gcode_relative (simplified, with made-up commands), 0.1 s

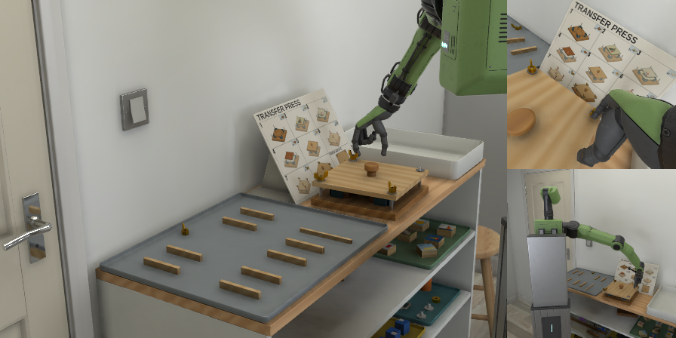R 104 -691 104, -6 18 -98, 84 -52 -14, 42, tips 15 8 124, 13 86 125, 7 43 74, -10 40 66. Base. Camera 630 1409 766, -8 -95 -31, -100 9 -2

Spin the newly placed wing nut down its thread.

G91 G1 X5.0 Y1.4 Z-0.4 A0.3 B-0.6 C0.1 S39.6
